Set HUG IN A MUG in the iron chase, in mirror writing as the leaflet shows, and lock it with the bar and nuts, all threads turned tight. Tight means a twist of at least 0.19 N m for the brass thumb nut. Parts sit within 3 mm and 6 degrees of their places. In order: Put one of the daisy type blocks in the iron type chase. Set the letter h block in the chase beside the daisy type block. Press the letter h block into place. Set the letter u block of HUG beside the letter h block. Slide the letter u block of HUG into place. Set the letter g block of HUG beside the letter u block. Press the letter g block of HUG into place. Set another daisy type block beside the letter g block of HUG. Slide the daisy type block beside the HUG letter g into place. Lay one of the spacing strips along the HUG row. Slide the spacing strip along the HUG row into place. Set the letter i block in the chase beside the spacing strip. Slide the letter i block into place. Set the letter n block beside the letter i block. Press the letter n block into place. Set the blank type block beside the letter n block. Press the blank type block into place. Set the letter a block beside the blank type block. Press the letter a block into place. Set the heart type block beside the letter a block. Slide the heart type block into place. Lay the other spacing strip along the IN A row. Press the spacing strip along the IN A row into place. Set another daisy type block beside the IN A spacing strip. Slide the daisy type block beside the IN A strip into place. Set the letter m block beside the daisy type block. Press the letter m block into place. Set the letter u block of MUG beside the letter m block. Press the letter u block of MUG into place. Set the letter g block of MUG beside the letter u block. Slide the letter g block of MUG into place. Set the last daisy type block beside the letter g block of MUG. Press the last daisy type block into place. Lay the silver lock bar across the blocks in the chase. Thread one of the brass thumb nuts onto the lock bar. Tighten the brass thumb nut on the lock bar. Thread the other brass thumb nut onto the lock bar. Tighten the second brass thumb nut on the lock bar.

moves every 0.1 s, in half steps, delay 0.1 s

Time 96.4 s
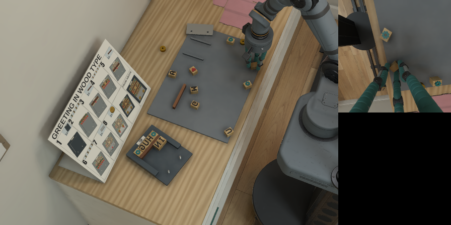C562 R562902514500600500401500485028e585779494

hold
hold
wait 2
R500478500
R498454499
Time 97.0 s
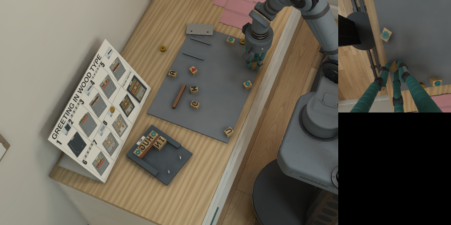C562 R562902514500600500401500485027e585779494

R496436494500502500500
R488432487500504500500
R470448471498508499500
R452470453499512497500
